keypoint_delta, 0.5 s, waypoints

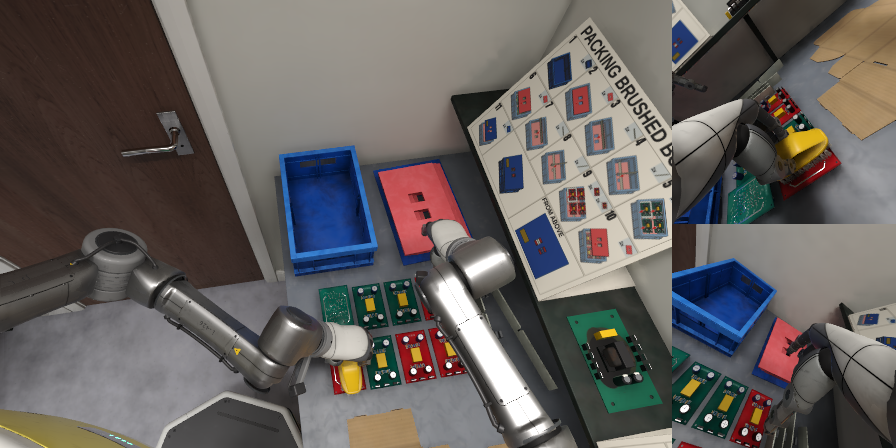R 201 781 349, 0 100 0, -8 0 100, 74, tips 9 -10 133, 16 112 134, 6 47 81, -11 44 71. L 33 895 166, 0 100 0, -99 0 -11, 11, tips 16 -32 133, 25 -63 135, 7 -56 135, -11 -68 131. Base. Camera 1766, 0 88 48, 100 0 0

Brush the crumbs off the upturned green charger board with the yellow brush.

R500500500500500496499500505t500500500i500500500m500500500r500500500 L482502498511500501489500499t497482495i499510497m500502499r500504499 B500500500
